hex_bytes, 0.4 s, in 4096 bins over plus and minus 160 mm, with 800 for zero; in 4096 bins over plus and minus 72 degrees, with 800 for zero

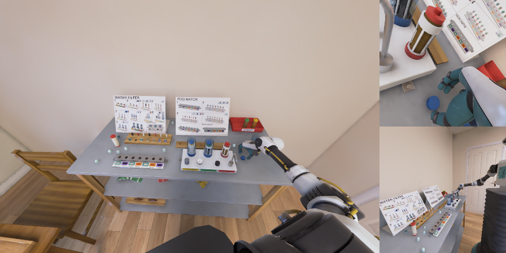R 358 682 518, 0 100 0, -52 0 85, 44, tips 15 17 124, 24 76 125, 6 76 126, -10 41 59, -22 41 54. Base. Head -22 40. Camera 723, 0 64 76, 100 0 0

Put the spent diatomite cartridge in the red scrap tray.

93B8CB3DC7FD7F97C48318008008008008008008007EF80280280683A8057EA831800800800800800
